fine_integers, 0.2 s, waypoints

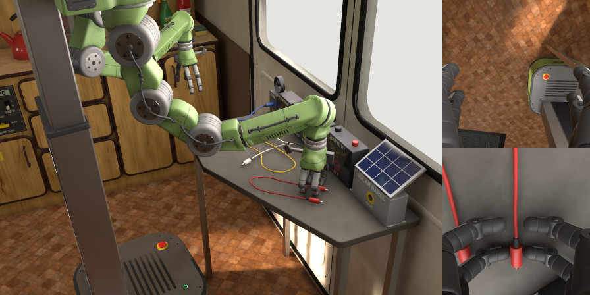R 479 -421 -2, 0 0 -100, 80 61 0, 17, tips 19 -17 131, 18 16 131, -18 15 131, -18 -15 131. L 415 345 74, 0 0 -100, 0 -100 0, 126, tips 18 74 147, 18 -74 147, -18 -74 147, -18 74 147. Base. Camera -199 -1297 802, 35 78 -51, 90 -44 -6
47930,-42081,-233,13948,28135,-25,1654,1864,-1689,13076,1842,1565,13069,-1842,1522,13082,-1842,-1518,13092,41492,34511,7407,-31406,10,15,12610,1842,7401,14657,1842,-7408,14653,-1842,-7408,14653,-1842,7408,14653,0,0,0

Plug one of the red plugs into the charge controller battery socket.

47900,-42061,-304,13945,28137,-20,297,1865,-1021,13088,1842,772,13070,-1842,1358,13019,-1842,-1353,13024,41525,34483,7392,-31413,10,24,12610,1842,7401,14657,1842,-7409,14653,-1842,-7409,14653,-1842,7409,14653,-17,1,0
